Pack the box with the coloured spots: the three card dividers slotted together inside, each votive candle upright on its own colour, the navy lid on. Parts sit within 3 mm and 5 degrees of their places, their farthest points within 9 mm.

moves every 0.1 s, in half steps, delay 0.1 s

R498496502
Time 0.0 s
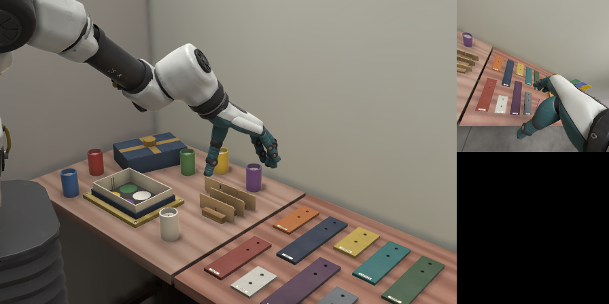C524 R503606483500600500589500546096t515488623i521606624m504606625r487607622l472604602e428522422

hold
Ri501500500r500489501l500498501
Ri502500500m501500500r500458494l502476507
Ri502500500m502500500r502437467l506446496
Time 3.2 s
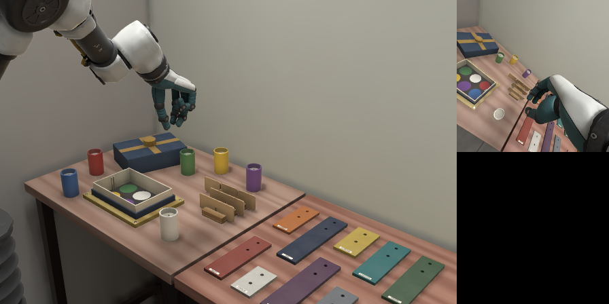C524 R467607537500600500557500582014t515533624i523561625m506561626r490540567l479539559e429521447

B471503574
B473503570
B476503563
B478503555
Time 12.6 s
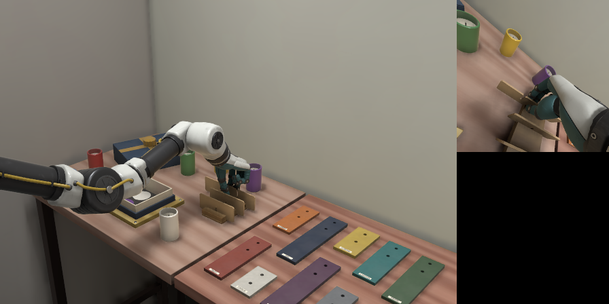C524 R498675582500600500563500578001t515538625i524555625m506553626r490540566l479539559e428633505

Rt500507498m500497498r500501499l500500499
Rr500500497l500500498
R496494498l500500498
R496482498i499499499r500500497l500501498
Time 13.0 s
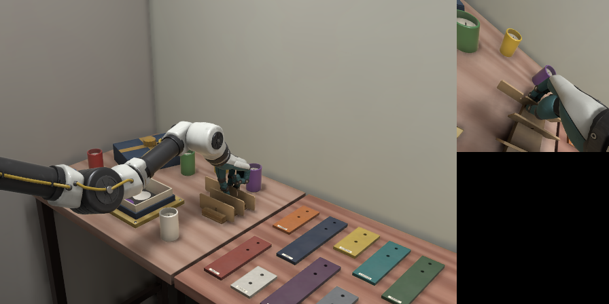C524 R498675582500600500563500577000t515539625i524554626m507554625r490540564l479539558e428633505

R498464498
R498436498
R494412497t501505498i500498499r500501498l500500499
R476406496
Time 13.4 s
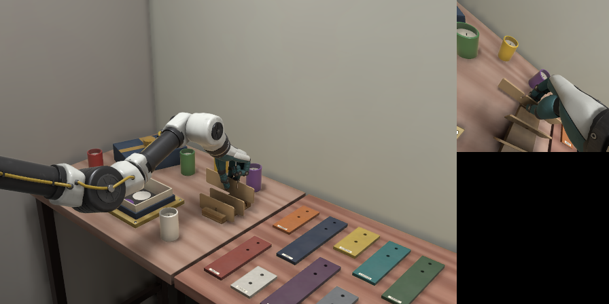C524 R498667582500600500563500578000t515540625i523555625m507554626r490540562l479540556e429632504

R446418495500502500500
R416446494
R400474495500502502500
R392492494500502502500
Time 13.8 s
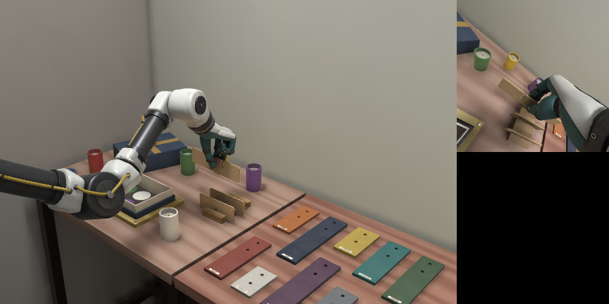C524 R486653581501600501564499577000t516539624i524555625m507553625r490541560l478540555e429634502

R390498494
R388500494500502502500
R388498494
R388498494498502500500
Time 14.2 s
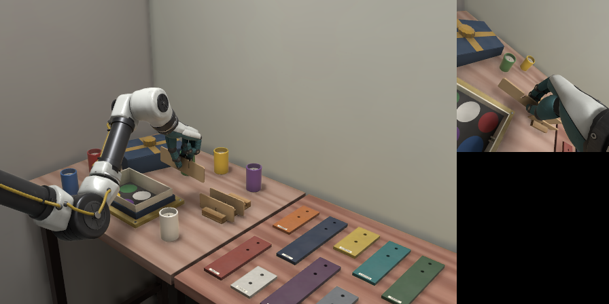C524 R464652580500600501565499576000t516539624i524555625m507553625r490541560l478540555e421645499

R388498494498502500500
R390504496
R396512495500502502500
R418522495
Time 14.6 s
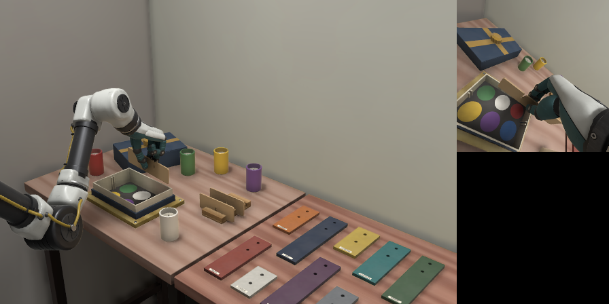C524 R442653579501600501566499575000t516539624i524555625m507553625r490541560l478540555e405653502

R452532496
R482528498
R494516499
hold
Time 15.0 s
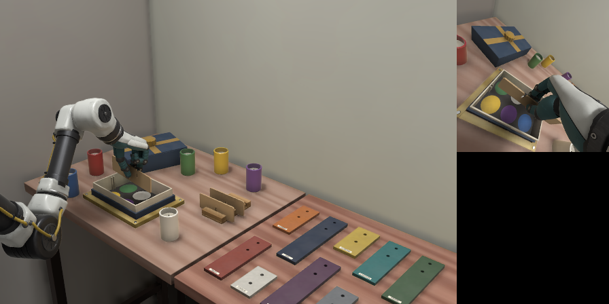C524 R433659578500600500567500574000t516539624i524555625m507553625r490541560l478540555e393658501

hold
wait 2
R495504508502496498500
R493514515503492494500
R492518519503490494500
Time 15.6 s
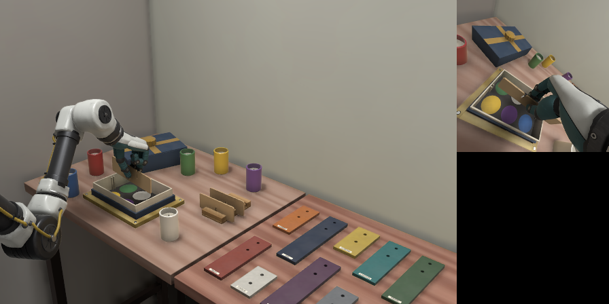C524 R433660579500600501566499575000t516539624i524555625m507553625r490541560l478540555e393659500

R492514517505490494500
R495508510
hold
hold
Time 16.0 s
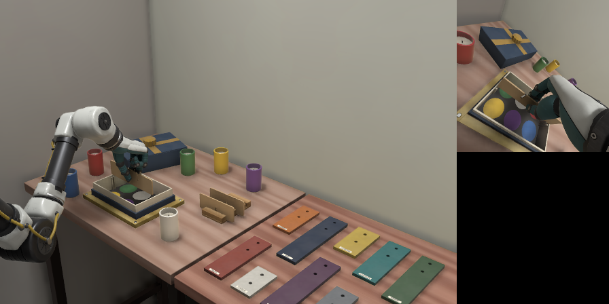C524 R432664582504600503561495579000t516539624i524555625m507553625r490541560l478540555e391660500

hold
R498512500
R498528500
R498524498
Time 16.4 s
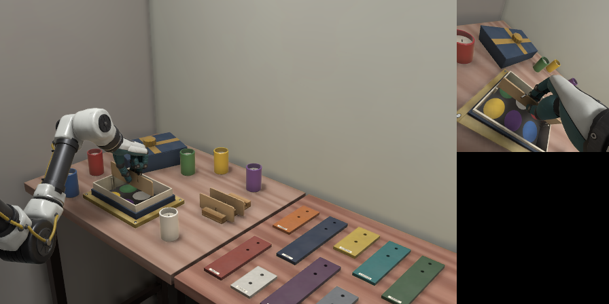C524 R432666582504600503561495579000t516539624i524555625m507553625r490541560l478540555e390660499

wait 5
R498496500
hold
R498496500
R498496500
hold
hold
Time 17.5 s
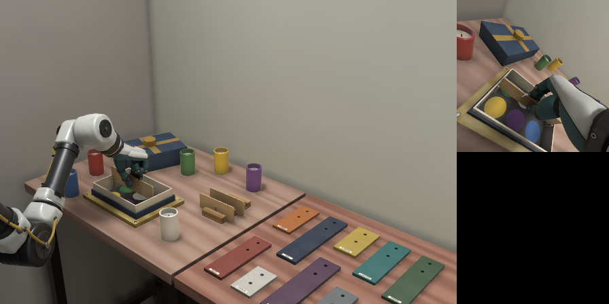C524 R432668583504600503561495579000t516539624i524555625m507553625r490541560l478540555e390661498

R498506498t500509498i499496499m499495498
R498518498t501515495i498493497m499492496r500501499l501501499
R498526498t501518494i498492497m499491496r500501498l501501498
R498524498t502517493m499491495r500501497
